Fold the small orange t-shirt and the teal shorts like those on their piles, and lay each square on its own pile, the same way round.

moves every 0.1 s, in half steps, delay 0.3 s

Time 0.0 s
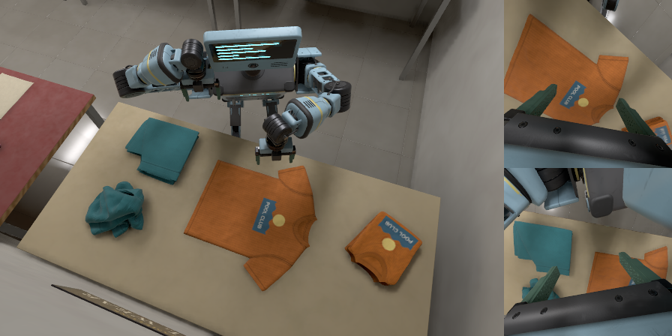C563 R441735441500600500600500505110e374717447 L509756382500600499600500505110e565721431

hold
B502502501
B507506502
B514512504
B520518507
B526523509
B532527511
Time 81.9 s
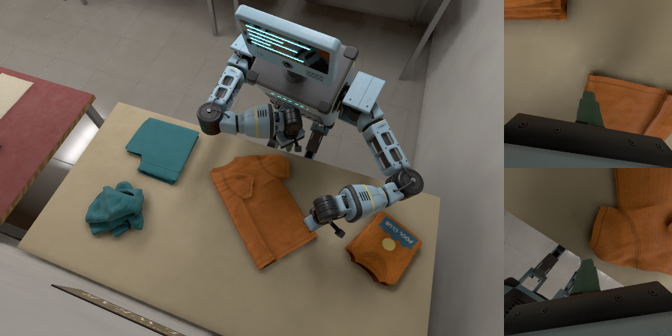C563 R527795418501600500413501451000e449739421 L549797332500600501412500452000e621752356

R492510480500500500520 L490510488500500500521
R490510476 L488512484
R490510474500502500514 L488512484500500500519
R490512476 L488512486
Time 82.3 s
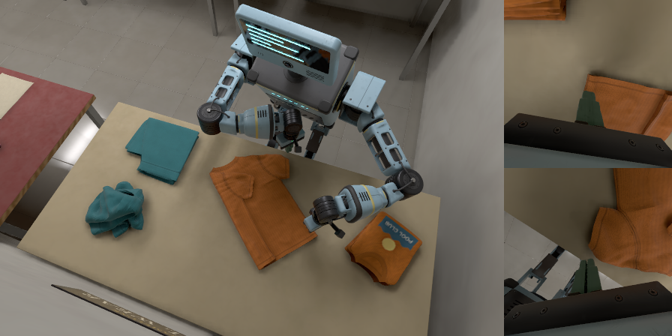C563 R526795417501600500413501451009e449739421 L548798331500600501412500452006e621752356

R490510478 L490510486
R494506486 L494506490498500500500
hold
hold
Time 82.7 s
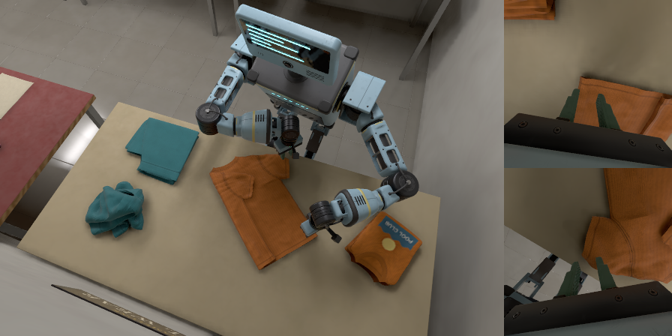C563 R524798412500600500412501452030e448740422 L546800328500600501412500452032e617753355

hold
R498508500 L500506498
R498518498500500502500 L498514498
R496530498 L498524498
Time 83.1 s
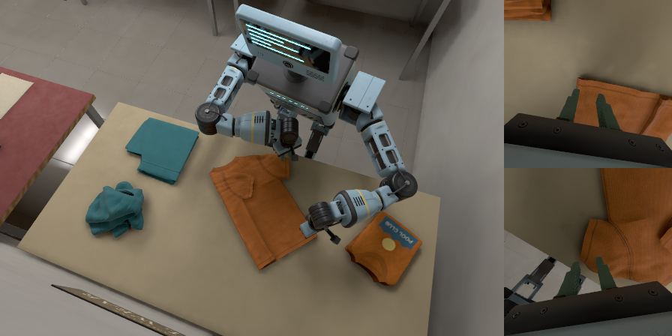C563 R523798411501600500412501452030e447741422 L545801327500600500412500452032e616753355

R498538498 L500530496
R498540498498500500500 L500534498
R500538500 L500532500
R500530500 L500524500
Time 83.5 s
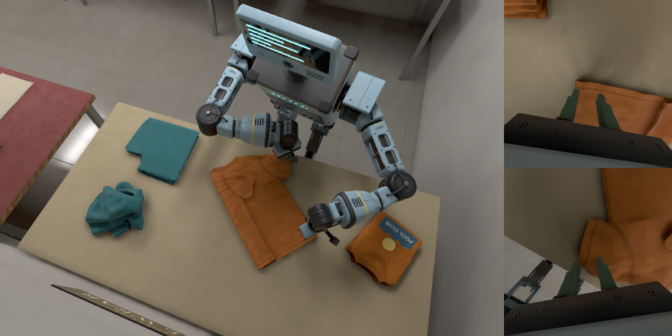C563 R523803410500600500412500452030e447743422 L545805327500600500412500452032e616755355

R500518500 L500516500
R500508500
hold
hold
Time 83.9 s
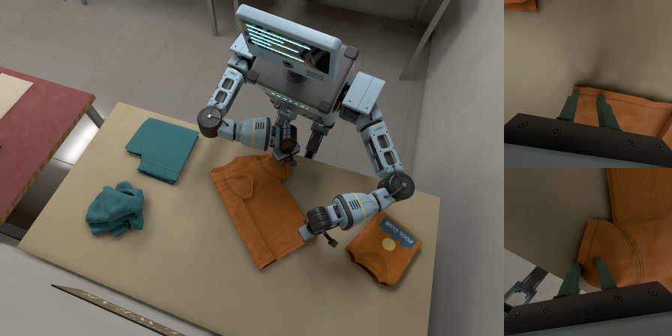C563 R523811410500600499412499452030e447747422 L545811326500600500412500452032e616757356

R500500500
R500502500 L500502500
R500504500 L500506500
R500506500 L500508500
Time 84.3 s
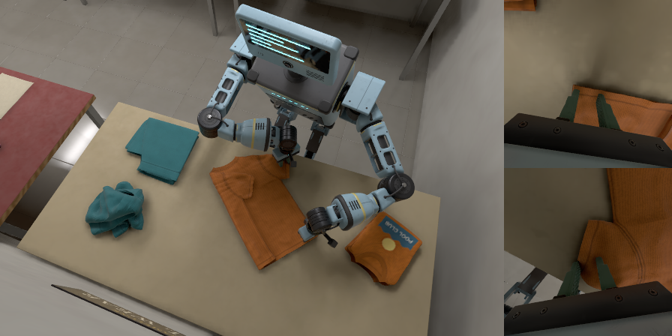C563 R523811410500600499412499452030e447748422 L545811326500600500412500452032e616758356

R500506500 L500506500
R500506500 L500508500
R500506500500500500496 L500508500500500500495
R498506498
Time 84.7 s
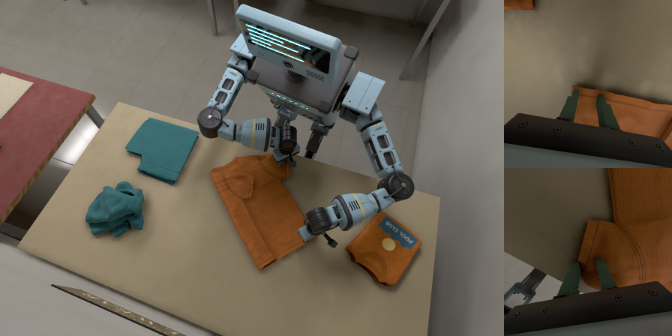C563 R523812410500600499412499452030e447748422 L545812326500600500412500452032e616758356

R498504498502500500495 L498506498502500500495
R498506498 L496508498
R498506498500500500495 L496508498500500500495
R496504498 L496506496
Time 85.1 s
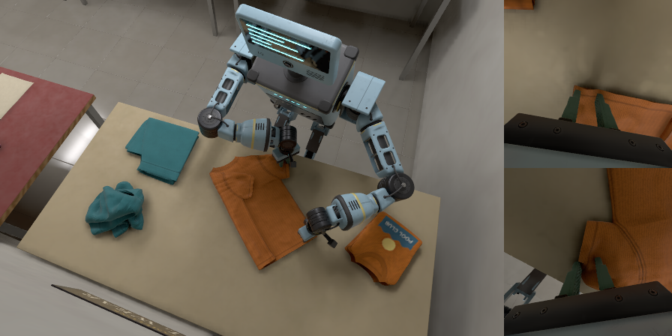C563 R522812410500600499412499452022e447748423 L545812326500600500412500452023e616758356

R496506498500500500495 L496506496500500500495
L494508496
R498506498500500500496 L494506498500500500495
R496506498
